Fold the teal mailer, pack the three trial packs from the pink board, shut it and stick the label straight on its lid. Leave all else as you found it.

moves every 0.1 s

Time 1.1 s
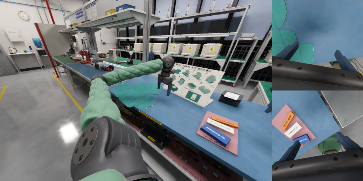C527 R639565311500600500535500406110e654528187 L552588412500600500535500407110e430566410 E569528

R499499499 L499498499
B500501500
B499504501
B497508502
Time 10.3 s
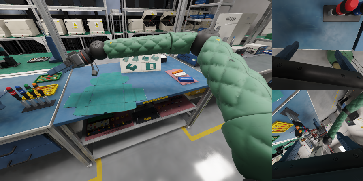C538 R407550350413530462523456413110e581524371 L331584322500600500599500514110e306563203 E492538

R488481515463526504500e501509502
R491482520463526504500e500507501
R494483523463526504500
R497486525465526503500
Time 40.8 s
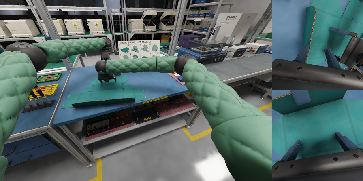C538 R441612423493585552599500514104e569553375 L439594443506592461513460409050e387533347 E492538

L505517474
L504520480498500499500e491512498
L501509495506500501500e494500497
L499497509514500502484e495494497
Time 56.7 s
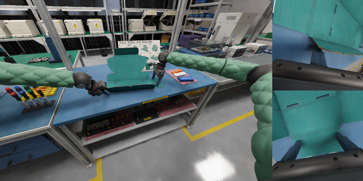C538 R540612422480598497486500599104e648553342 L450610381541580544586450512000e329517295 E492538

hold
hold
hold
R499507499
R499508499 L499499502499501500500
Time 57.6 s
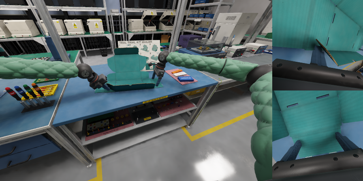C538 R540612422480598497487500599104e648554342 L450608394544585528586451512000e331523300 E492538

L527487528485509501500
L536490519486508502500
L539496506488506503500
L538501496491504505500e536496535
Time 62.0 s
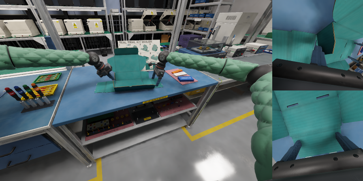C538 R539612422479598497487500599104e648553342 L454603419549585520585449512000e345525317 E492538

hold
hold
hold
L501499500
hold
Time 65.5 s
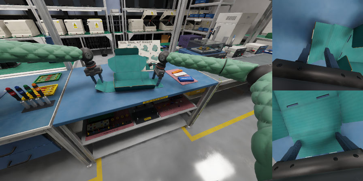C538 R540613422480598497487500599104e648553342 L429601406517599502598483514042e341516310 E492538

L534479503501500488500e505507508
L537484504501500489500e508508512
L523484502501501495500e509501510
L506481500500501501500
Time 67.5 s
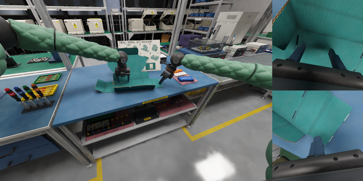C538 R546606406464593510559514579000e666554320 L473610419497599517599500514070e381507337 E492538

R497500473494529512500
R495502474494528512500e514504481
R494503474494528512500
R490502478494526512500
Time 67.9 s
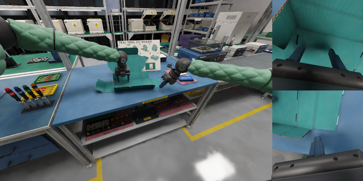C538 R545606394455586522584534542000e673554310 L473609419498599517599500514070e381507337 E492538

R483503481494524512500
R467506490496519510500
R456507499497514508500e480507531
R467504502498508505500e483503526
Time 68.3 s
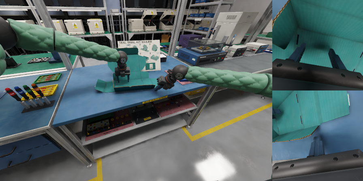C538 R532609390450581530586548514000e671558315 L473609419498599517599500514070e381508337 E492538

R487500500
hold
hold
hold
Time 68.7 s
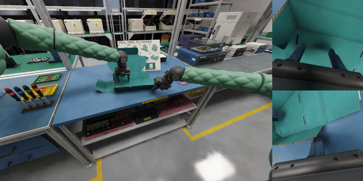C538 R530609390449580531586550511000e670557316 L473609419498598517599500514070e381507337 E492538

hold
R498499500 L498500500
R497499500 L498499499
L498499499
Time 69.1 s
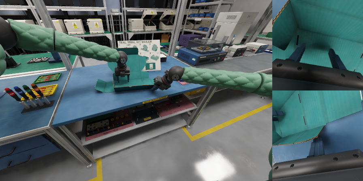C538 R529610390449580531586550511000e669557317 L473610419498599517599500514070e381508337 E492538

R499499499
hold
hold
L501504498
R499498502 L503510497
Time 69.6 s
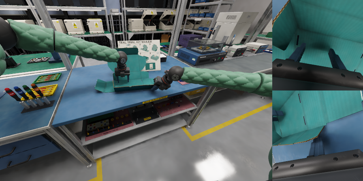C538 R529610390449580531586550512000e669557317 L473610419498599517599500514070e381508337 E492538

R499497520496497499500 L502510498
R498494537492495498500 L500505499e506506505
R487490540488493497500
R475486530486492496500
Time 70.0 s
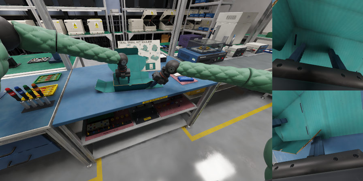C538 R528608401449583522586550512000e662556327 L474612419498598517599500514070e382508338 E492538

R465487517486492495500
R460490506487492493500e453492546 Le504508505
R462497493491494492500e458492537
R466502484495497493500e467494527
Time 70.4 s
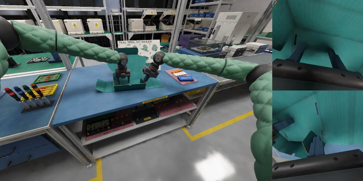C538 R514605407455589498588545513000e645552344 L474612419497599517599500514070e382508338 E492538

R475506479498499495500
R484508478500500497500
R493505486
R499500496501501500500
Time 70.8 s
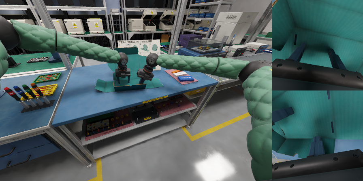C538 R505607399461592495591539513000e640551347 L474612419497599517599500514070e383508338 E492538

R510492513501501503500
R521487524502501506500
R531490522503502508500
R534496514504503509500e528510476
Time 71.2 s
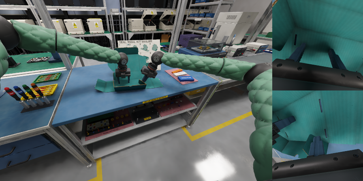C538 R511604406456590498589544512000e647553342 L474612419497599517599500514070e383508338 E492538

R538500521504503509500e524511478
R538503532503502507500e516512485
R536506540501501506500e506515493
R531504543501501506500e499515500
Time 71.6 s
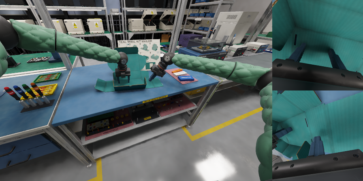C538 R529605419445583503583555511000e655557334 L474611419498598517599500514070e382508338 E492538

R520503548501501507500e490514509
R508504551500501508500e479516520
R499501555500501508500e471517526
R494499552500501508500e467515528
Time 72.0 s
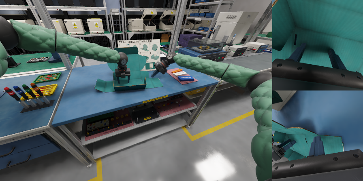C538 R534607440436577504576564511000e649562339 L474612419498599517599500514070e382508338 E492538

R480501536500501509500
R468503513500501508500
R475500489501501505500
R491496472
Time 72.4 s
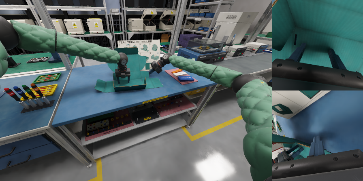C538 R525609448428569504569572510000e642568345 L474612418497599517599500514070e382508337 E492538

R502495464501501501500e519500484
R499495463501501500500e517495486
R489489466502501496500e508490494
R476484468502501492500e496485505 L499504499
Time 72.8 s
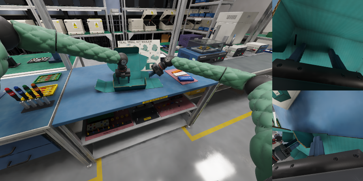C538 R524607434429570507570570510000e650565338 L474612419497598517599500514070e382508338 E492538

R466484477499498487500e479480520
R461490485496495482500e460478534 Le503510505
R459498495495495479500e449478541
R462504503497496480500e446479538
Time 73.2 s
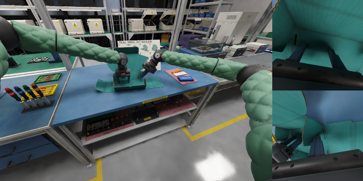C538 R509603428447585502584552511000e638555349 L474612419498599517599500514070e382508338 E492538

R471509509499498486500
R479510513500500491500
R489506509501500495500
R498500501
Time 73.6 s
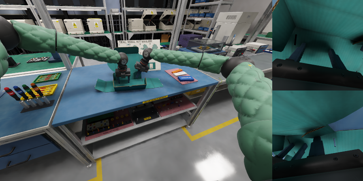C538 R500607432461592500591539513000e625550358 L474612419497599517599500514070e383508338 E492538

R515491490500500504500
R528484483499500508500
R537486488499500509500
R535493497499500509500e527512481
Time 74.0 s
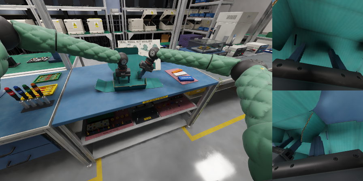C538 R510602427453588500588547512000e636552350 L474612419497598517599500514070e382508338 E492538

R522498501499500506500
hold
hold
R499499499
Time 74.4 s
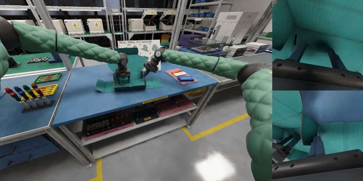C538 R516603428448586499585551512000e641554347 L474612419498599517599500514070e382508338 E492538

hold
hold
R500498499
R501498499
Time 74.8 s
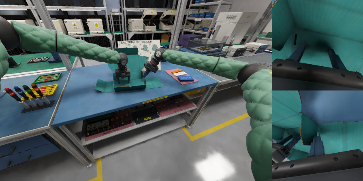C538 R516603428448586499585551512000e641554347 L474612419498599517599500514070e382508338 E492538

hold
hold
hold
R518488491508493495540
R534477485516485490540
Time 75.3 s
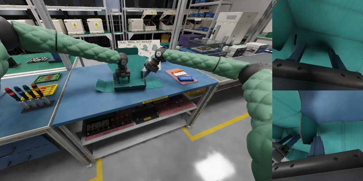C538 R519602426451587500586548517000e643553345 L474612418498599517599500514070e382508337 E492538

R529473486516478489540
R511479491511473490540e493488505
R499481495508470490540e485488512
R496482497507470490540e481490515
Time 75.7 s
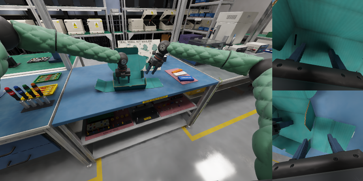C538 R527593423462592503580532551059e645546343 L474611419498598517599500514070e382508338 E492538

R495482497506469490540e479490516
R494485497506469490521e478492516
R491488498506469492500e476493517
R488492499505468493500
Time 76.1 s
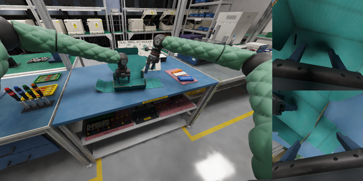C538 R524586422476597497548515587110e638542348 L474612419498599517599500514070e382508338 E492538

R485498499505468494500
R482501500504468495500
R482503501504468496500e475502516
R482504500504470497500e474501516
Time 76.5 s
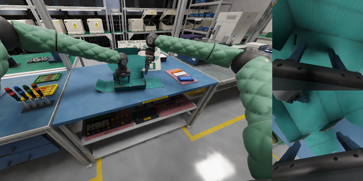C538 R518587422486599494503507600110e629541354 L474612419498599517599500514070e382508338 E492538

R488502499502481498500
R495500499501493499500
hold
hold
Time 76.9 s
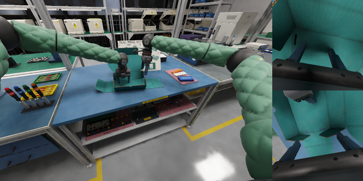C538 R515588423489599494486505599110e626541356 L474612419498599517599500514070e383508338 E492538

R499499499
hold
R498499499
hold
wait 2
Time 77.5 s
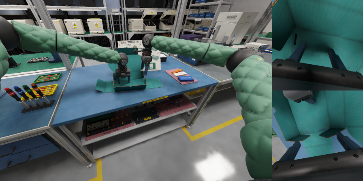C538 R515588423489599494486505599110e626541356 L474612419498599517599500514070e383508338 E492538

R500504498
R501510496500501500500
R501510497499501500500
R500505497498500500500
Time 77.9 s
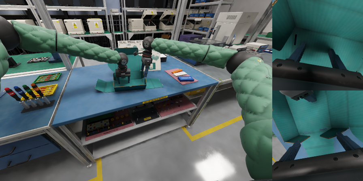C538 R515591422488599493487505599110e627543356 L474612419498599517599500514070e382508338 E492538

R500502492499499500500 L499503500
R500503486500498500500
R500505484501497500500
R499506485501498500489 L499503500501500500500
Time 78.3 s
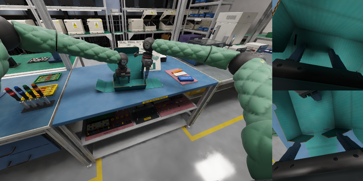C538 R515592417488599495484503599110e629544355 L474612419498599517599500514070e382508338 E492538

R498507490501500500500 L499501500
R497506497500502500480 L499495500503500500500
R497505501500502500500 L499475499513500502500
R498504501501501500491 L499450498524500504500e501458481
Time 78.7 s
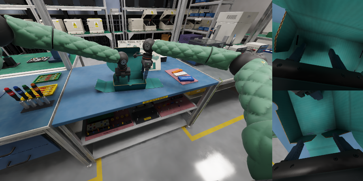C538 R515593416488599496486502599089e630544353 L474609419496597525599500514070e382504335 E492538

R499505500501500500500e495502503 L500436501530500504500e504451477
R500504501502500500491 L499436507532500504500e505459479
R499506502503500500500 L496445516533500505500e507473487
R498505502503501500488 L495455523532500505500e506489496
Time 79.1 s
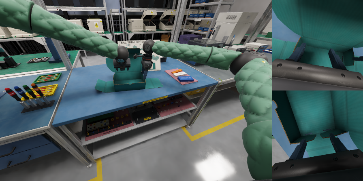C538 R514595418488599500486498599060e630544354 L473581424490571569599500514070e383485326 E492538

R496507499500500500500 L496469526528500504500e496515508
R494506497498500500505 L496481526522500503500e493527514
R491507497 L494493525e498523514
R489507497498500499512 L496500523500500500500e505514511
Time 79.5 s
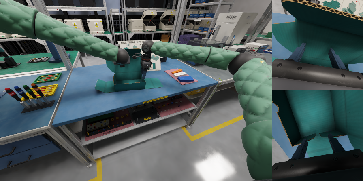C538 R512595417487599500487499599069e629544355 L472574435488552584599500514070e381490328 E492538

R489509497 L497505520494500499500e507511510
R490510497499500500509 L497508519493500499500e507511510
R492510497 L496510518492500499500e507512511
R493510497 L496512517492500499500e508513511
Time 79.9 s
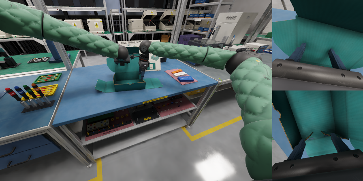C538 R509595417487599500487499599077e626544357 L471578443489562578599500514070e383492331 E492538

R494510497 L497513514493500499500e508513511
L497512511494500499500e507513511
L498508506
L498502501
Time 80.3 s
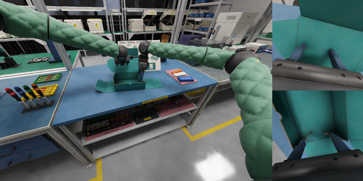C538 R508596417487599500487498599077e626544357 L470582447490567574599500514070e385495333 E492538

R499508497 L500494493503500500500
L501486485507500501500
L502483478510500501500e497493494
L502483476510500501500
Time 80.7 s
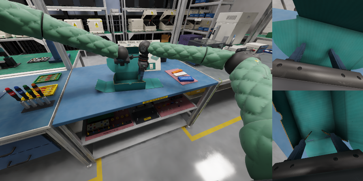C538 R508595416487599500487499599077e626544357 L471577440489559580599500514070e383492330 E492538

L501489483506500501500
hold
hold
hold
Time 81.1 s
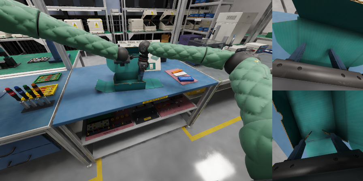C538 R507596416487599499487499599077e626544357 L472576438489556582599500514070e382490329 E492538

L500498499
hold
L500498499
L501497498
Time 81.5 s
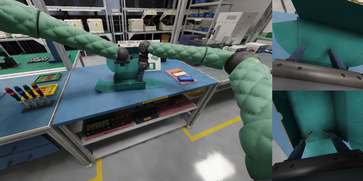C538 R507596416487599499486500599077e626544357 L472575438489556582599500514070e382490329 E492538

hold
L500498499
hold
hold
L487500478494500497486
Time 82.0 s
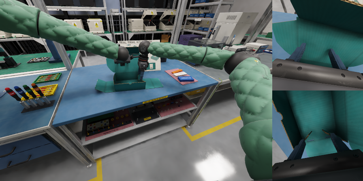C538 R507596416487599499486500599077e626544357 L472575437489557581599500513070e383490329 E492538

L475501457487500495500e467496478
R500508499 L466502450484500493500e460495471
L463504454483500493500e458500470
L457508465483501493500e456509471
